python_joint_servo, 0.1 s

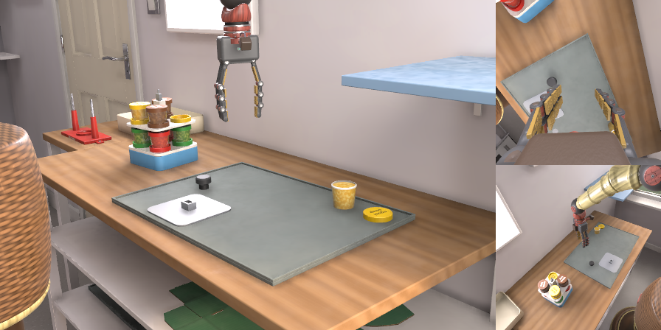R joints 9 27 27 77 -1 49 -74, 674 -101 989, -1 -1 -100, 91 -41 0, 72. Torso joints 286. Base. Camera -173 -1149 1259, 61 74 -29, 76 -64 -4
arm.servo_j([0.151, 0.478, 0.475, 1.340, -0.018, 0.851, -1.293])
arm.gripper.move(0.072)
torso.move(0.286)
base.move(0.000, 0.000, 0.000)

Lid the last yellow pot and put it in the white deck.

arm.servo_j([0.219, 0.548, 0.460, 1.276, -0.053, 0.860, -1.354])
